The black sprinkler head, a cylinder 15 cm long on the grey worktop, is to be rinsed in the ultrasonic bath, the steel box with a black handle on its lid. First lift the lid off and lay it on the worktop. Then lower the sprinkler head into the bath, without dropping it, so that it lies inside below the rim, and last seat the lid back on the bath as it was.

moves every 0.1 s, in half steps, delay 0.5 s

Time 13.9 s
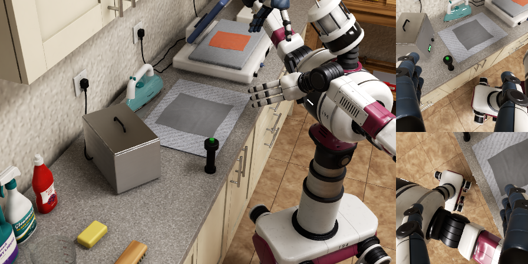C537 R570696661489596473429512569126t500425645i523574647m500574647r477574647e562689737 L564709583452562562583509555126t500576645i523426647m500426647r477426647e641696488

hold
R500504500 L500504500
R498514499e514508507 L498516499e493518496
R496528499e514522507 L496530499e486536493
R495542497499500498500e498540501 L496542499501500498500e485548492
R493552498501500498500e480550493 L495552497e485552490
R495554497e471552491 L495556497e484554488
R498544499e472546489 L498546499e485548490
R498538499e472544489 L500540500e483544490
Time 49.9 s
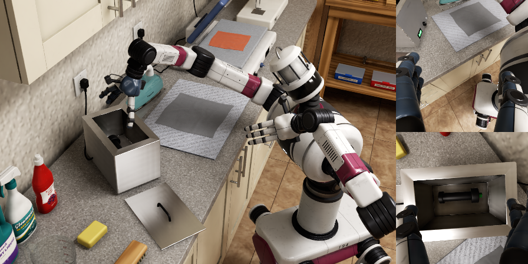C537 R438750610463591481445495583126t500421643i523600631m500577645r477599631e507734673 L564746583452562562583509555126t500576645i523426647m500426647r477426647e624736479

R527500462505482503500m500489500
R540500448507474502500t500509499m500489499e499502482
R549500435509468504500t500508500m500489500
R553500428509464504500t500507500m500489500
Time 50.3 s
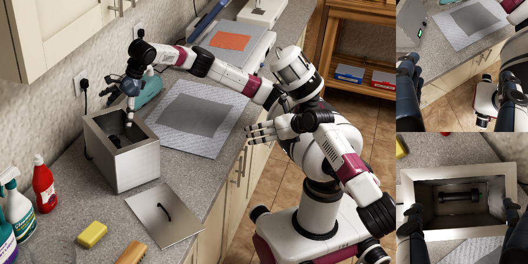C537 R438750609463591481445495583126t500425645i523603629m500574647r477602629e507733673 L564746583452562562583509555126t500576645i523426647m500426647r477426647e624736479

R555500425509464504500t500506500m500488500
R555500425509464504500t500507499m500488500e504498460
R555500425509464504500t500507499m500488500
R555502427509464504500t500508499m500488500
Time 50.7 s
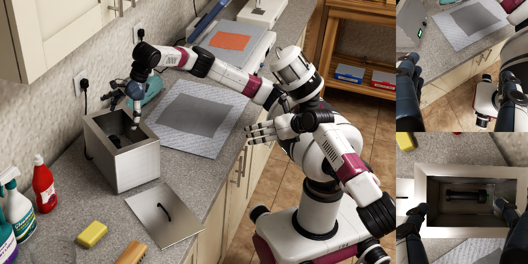C537 R445750600464591479433490574104t500437645i523603629m500559647r477602629e507733669 L564746583452562562583509555126t500576645i523426647m500426647r477426647e624736479

R554504430509464504500t500508500m500488500
R550508433509464504500t500509500m500488500e508500454
R546514438509464504500t500510500m500488500e505510457
R540522442509464504500t500510500m500488500
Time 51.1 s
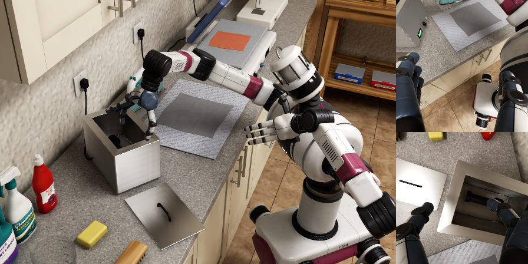C537 R456750584467591477416483552083t500445645i523603629m500545647r477602629e508732660 L564746583452562562583509555126t500576645i523426647m500426647r477426647e624736479

R538528448507464504500t500509500m500489500
R535534453509464504500t500512500m500495500
R530542459509464504500t500512500m500496500
R526548464509466504500t500512500
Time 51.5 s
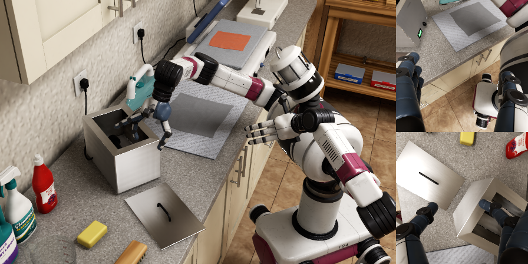C537 R468751570471592475406478527061t500453645i523603629m500532647r477602629e510731651 L564746583452562562583509555126t500576645i523426647m500426647r477426647e624736479

R523554469509464504500t500512500e493528483
R518560474509464504500t500502500i500499501m500495499e490534486
R513568480509464504500t500508498i500497502m500486495r500497503e487538491
R510572485509464504500t500503500i500499500m500499500r500501500
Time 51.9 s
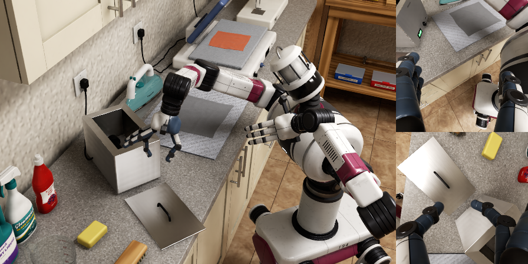C537 R475758559475593475404474499040t500464645i523603629m500521647r477602629e511733644 L564746583452562562583509555126t500576645i523426647m500426647r477426647e624736479

R508572490507468504500t500509498i500499501m500492497r500498502
R505568495507472502500t500501501i500502498m500508503r500501499
R502552499504478501500t500501501m500506502r500501499
R500534500502486501500m500507502e492522502
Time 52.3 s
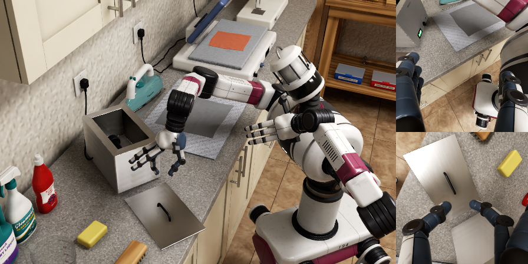C537 R480770552479594475408472472027t500474645i523603629m500518646r477602629e509740641 L564746583452562562583509555126t500576645i523426647m500426647r477426647e624736479

R500516500
Ri500502498
Ri500502498
hold
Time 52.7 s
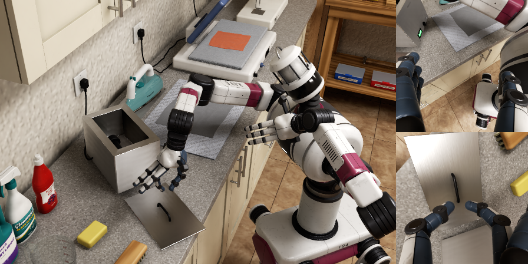C537 R482785550482595476418472450017t500479644i523602629m500514645r477599632e507746641 L564746583452562562583509555126t500576645i523426647m500426647r477426647e624736479

R498502501i500505496
R498508501
R496520499502500499500
R495538497
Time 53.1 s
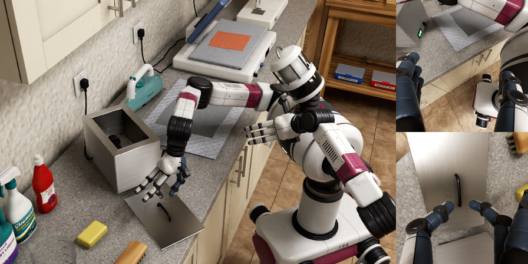C537 R482788550482595476420472447023t500478645i523597634m500519647r477601630e506748641 L564746583452562562583509555126t500576645i523426647m500426647r477426647e624736479

R494552493i500502498
R495552495500502500500e493530498
R495546495
R497534497i500502498
R499522496i500503497
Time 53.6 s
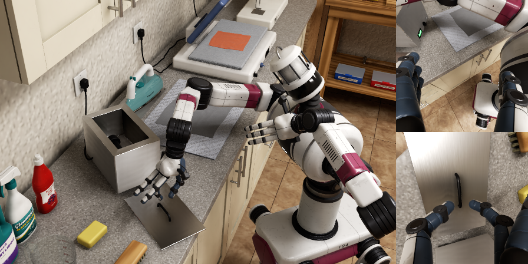C537 R481792550483596477420473446023t500478645i523601630m500519647r477601630e506750641 L564746583452562562583509555126t500576645i523426647m500426647r477426647e624736479

R499510498
hold
hold
Rt500506500i500502498m500495500r500501499
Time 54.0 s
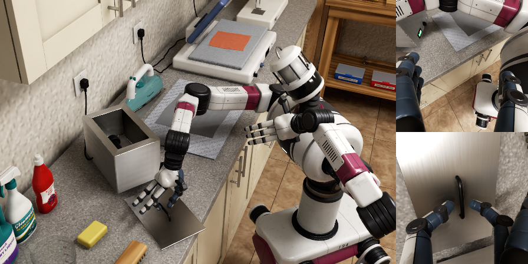C537 R480802549483596477420473447023t500478645i523600631m500519647r477601630e505755640 L564746583452562562583509555126t500576645i523426647m500426647r477426647e624736479

hold
Rm500495500
Rt500506500m500495500
Rt500506500m500495500
Rt500506500m500495500
Rt500506500m500495500
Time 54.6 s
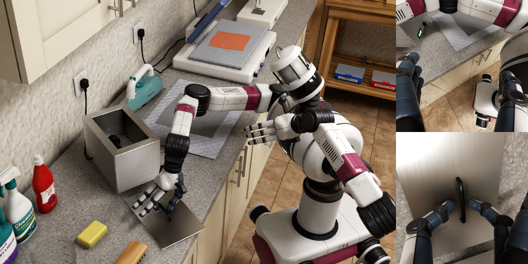C537 R480803549483596477420473447019t500480645i523600631m500517647r477601631e505756640 L564746583452562562583509555126t500576645i523426647m500426647r477426647e624736479

Rt500506500m500499500
Rt500503499m500495498
Rt500508496i500500499m500487494r500499500
Rt500512493i500497503m500478489r500496503
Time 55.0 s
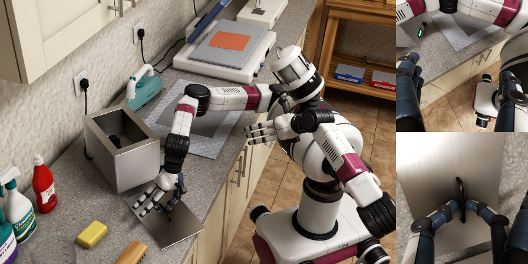C537 R480803549483596477420473447007t500487645i523600632m500512647r477601631e505755640 L564746583452562562583509555126t500576645i523426647m500426647r477426647e624736479

Rt500513493i500494505m500478489r500493505
R500492500t500513493i500494505m500478489r500494504
R500478500i500494504r500497502
R500456500i500495503r500499501
R502428499i500496502e509470494
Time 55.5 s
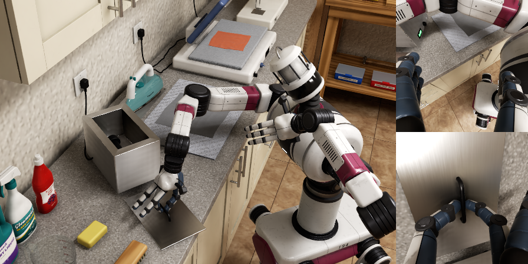C537 R480804549483596477420473447003t500490645i523599633m500511647r477599632e505756640 L564746583452562562583509555126t500576645i523426647m500426647r477426647e624736479

R502406499i500494503e515460488
R500394500i500493504r500501499e521450484
R500386500i500493504e527444478
R502388499i500493504e532446473
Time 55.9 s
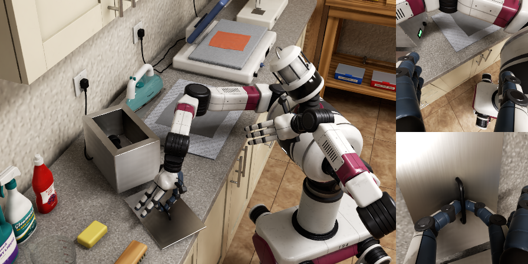C537 R479801549483596477420473447001t500491644i523591638m500510646r477588641e505753640 L564746583452562562583509555126t500576645i523426647m500426647r477426647e624736479

R499388502r500498501e536444472
R494390510r500496502e540446471
R479408529
R461434556r500496502
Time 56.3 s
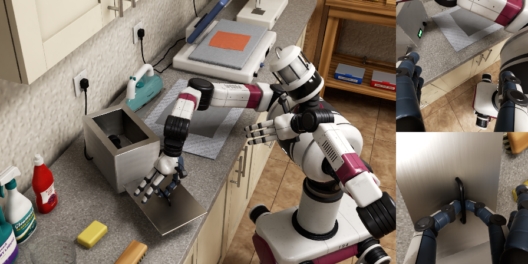C537 R480780549483596477420473447001t500491644i523585642m500509646r477588640e509743636 L564746583452562562583509555126t500576645i523426647m500426647r477426647e624736479

R445464581500500500500t500512494r500496502
R438486591e470502564
R436498592r500496502
R438500591
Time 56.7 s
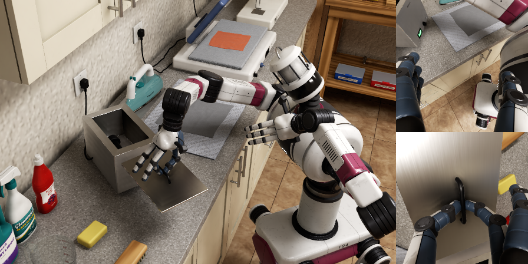C537 R478757550483596477420473447000t500491644i523579645m500509646r477586641e517732632 L564746582452562562583509555126t500576645i523426647m500426647r477426647e624736479

R438496593
R438498593e484510550
R436500592r500498501
R436502592
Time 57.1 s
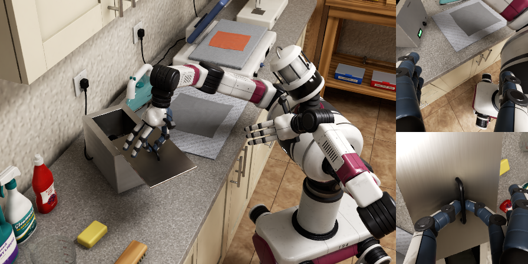C537 R467751567483596477420473447001t500491644i523579645m500509646r477582643e512731644 L564746582452562562583509555126t500576645i523426647m500426647r477426647e624736478

R441498588501498502500
R448496582
R456498566
R468500544
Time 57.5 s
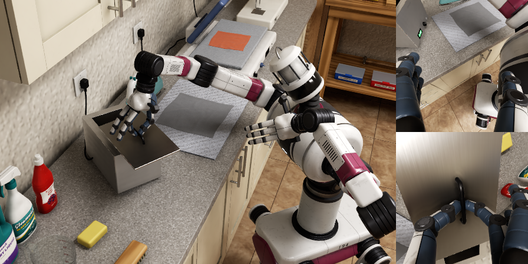C537 R454750587483596477420473447001t500491644i523579645m500509646r477580644e508733655 L564746583452562562583509555126t500576645i523426647m500426647r477426647e624736479

R483500523
R494498510
hold
hold
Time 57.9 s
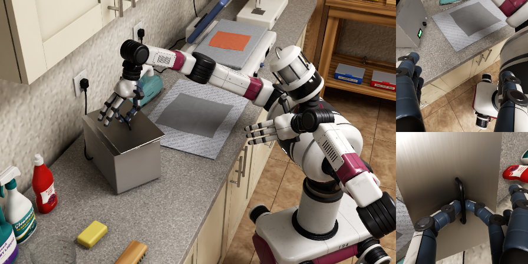C537 R441750605483596476420472446001t500491644i523579645m500509646r477579645e508732660 L564746583452562562583509555126t500576645i523426647m500426647r477426647e624736479

hold
hold
R500510500500502500500
R502522499e489518522
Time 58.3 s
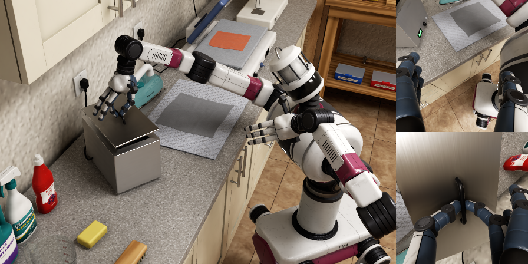C537 R438750610483596476420472446001t500491644i523579645m500509646r477579645e508732660 L564746583452562562583509555126t500576645i523426647m500426647r477426647e624736479

R502532499500502500500e484526525
R502532501500502500500
R502526499
R502518499
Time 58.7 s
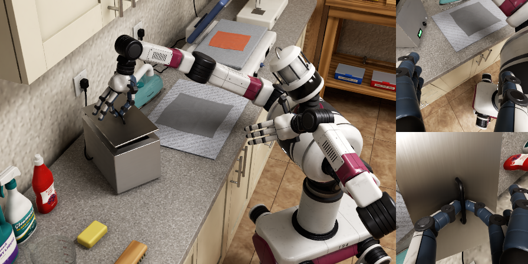C537 R438750610483596477420472446000t500491644i523579645m500509646r477579645e508733661 L564746583452562562583509555126t500576645i523426647m500426647r477426647e624736479

R500510500499500498500
hold
hold
hold
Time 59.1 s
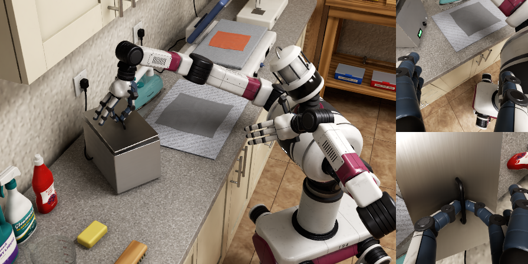C537 R438757610482596477419473447001t500491644i523579645m500509646r477579645e505738666 L564746583452562562583509555126t500576645i523426647m500426647r477426647e624736479

Rt500506497m500489495
R500496500t500499500m500499500
R500494500t500498500m500501500
R502494499t500498500m500503500
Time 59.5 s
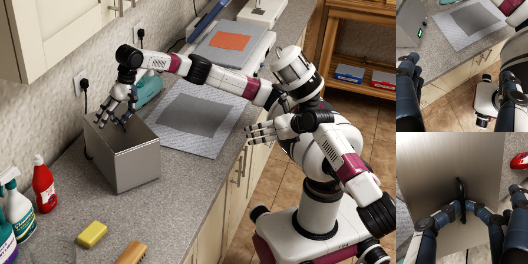C537 R438759610483596477419473447000t500491644i523579645m500509646r477579645e505738667 L564746583452562562583509555126t500576645i523426647m500426647r477426647e624736479

R502494499t500497499m500503499
R500494500t500492499i500507496m500508499r500507496
R500488500t500481500i500513492m500516500r500514492
R502478501t500476500i500517489m500522500r500518489
R509460504499500502500t500478500m500520500r500515490
R521444509497500505500t500485500i500511492r500511491
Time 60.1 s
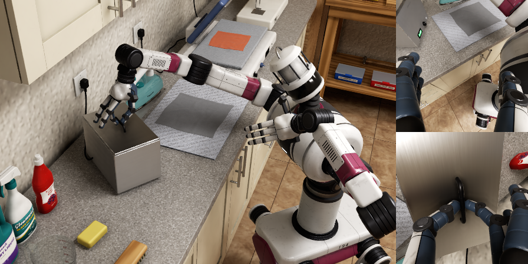C537 R438758610483596477419473447006t500488645i523579645m500512647r477579645e505738666 L564746583452562562583509555126t500576645i523426647m500426647r477426647e624736479

R544440517496500509500i500508494r500507494
R565444526497500511500i500506495r500505496e511490586
R575450534495500514500e510496592
R577454533493500514500e513502586
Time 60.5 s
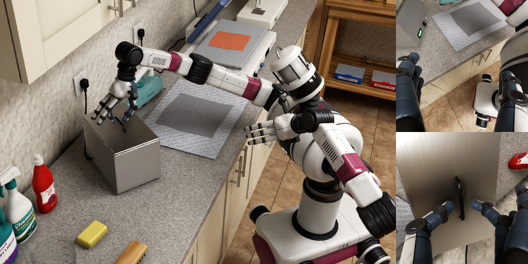C537 R439755610483596477419473447039t500471645i523592637m500528647r477593637e506735665 L564746583452562562583509555126t500576645i523426647m500426647r477426647e624736479

R572460528493500512500e515500571
R562468523496500507500
R542478516497500505500
R525484510
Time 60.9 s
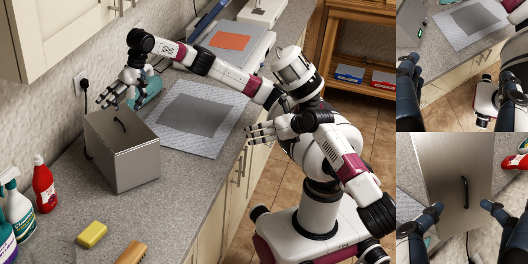C537 R449742614475594475422465448059t500461645i523601630m500538646r477602630e509732680 L564746583452562562583509555126t500576645i523426647m500426647r477426647e624736479

R514492505
R505498503500500500500
R500500500
hold
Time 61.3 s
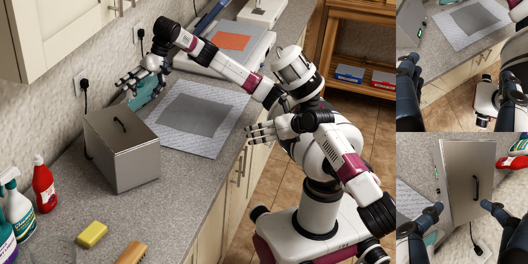C537 R463734620467590471425456450060t500460645i523602629m500538646r477602629e512731692 L564746583452562562583509555126t500576645i523426647m500426647r477426647e624736479

hold
hold
hold
hold
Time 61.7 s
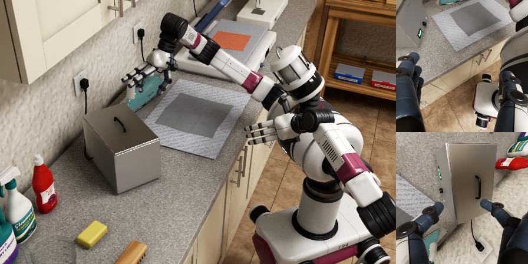C537 R465733621466589471426455450060t500460645i523602629m500538646r477602630e513731693 L564746583452562562583509555126t500576645i523426647m500426647r477426647e624736479

hold
hold
hold
hold
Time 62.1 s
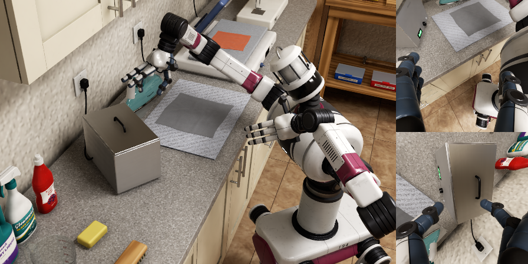C537 R465733621466589471425455450060t500460645i523602629m500538646r477602630e513731693 L564746583452562562583509555126t500576645i523426647m500426647r477426647e624736479

hold
hold
hold
hold
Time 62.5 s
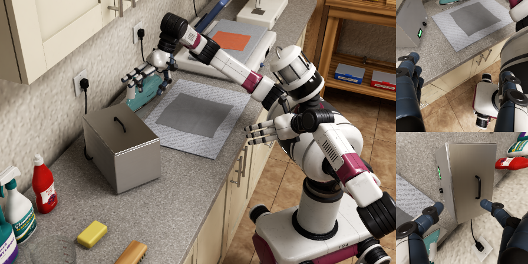C537 R465733621466589471425455450060t500460645i523602629m500538646r477602630e513731693 L564746583452562562583509555126t500576645i523426647m500426647r477426647e624736479

done
